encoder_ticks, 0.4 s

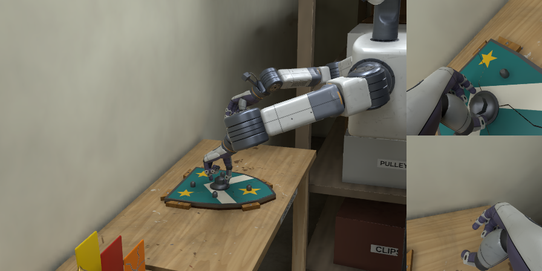R joints 50 53 -60 113 29 -70 103, 599 -219 150, 28 39 -87, 81 -59 0, 28, tips 15 17 124, 15 76 125, 7 44 74, -10 40 66, -21 39 60. L joints 75 37 -104 107 33 -59 79, 542 92 48, 0 0 -100, -98 21 0, 29, tips 15 -16 124, 15 -77 125, 6 -44 74, -9 -40 66, -22 -39 59. Torso joints 774. Camera -47 1657 791, 36 -87 -33, -93 -37 -3
2614,2654,1367,3332,2377,1250,3225,28,15,17,124,15,76,125,7,44,74,-10,40,66,-21,39,60,2904,2467,865,3260,2426,1376,2943,29,15,-16,124,15,-77,125,6,-44,74,-9,-40,66,-22,-39,59,774

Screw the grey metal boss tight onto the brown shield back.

2615,2654,1368,3332,2378,1249,3225,28,15,17,124,15,76,125,7,44,74,-10,40,66,-21,39,60,2833,2308,962,3162,2458,934,3403,29,15,-16,124,15,-76,126,6,-44,74,-9,-40,66,-21,-39,59,774
